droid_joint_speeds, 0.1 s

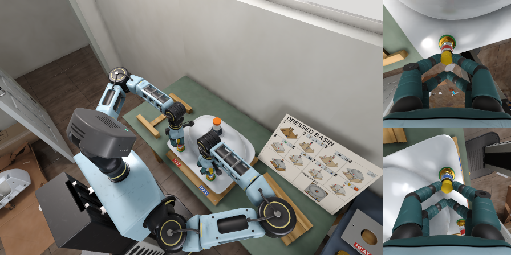R joints 101 43 -97 128 -83 86 102, 346 -104 196, 0 0 -100, -96 29 0, 14, tips 19 -15 130, 19 15 130, -19 6 128, -19 -5 127. L joints 106 41 -102 125 -74 86 -28, 327 107 198, -13 5 -99, -35 -94 0, 13, tips 19 14 130, 19 -16 131, -19 -5 127, -19 5 127. Torso joints 671. Base. Camera 85 -352 1013, 36 47 -81, 73 -68 -7

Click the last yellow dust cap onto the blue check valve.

[-0.02, 0.00, -0.02, -0.02, -0.03, -0.01, -0.01, 1.00, 0.000, 0.000, 0.000, 0.000, -0.018, -0.010, 0.000, -0.017, -0.007, 0.000, 0.016, -0.007, -0.02, -0.01, -0.01, -0.02, -0.02, -0.01, -0.01, 1.00, 0.000, 0.000, 0.000, 0.000, 0.000, 0.000, 0.000, 0.000, 0.000, 0.000, 0.000, 0.000, -0.001, 0.000, 0.000, 0.00]
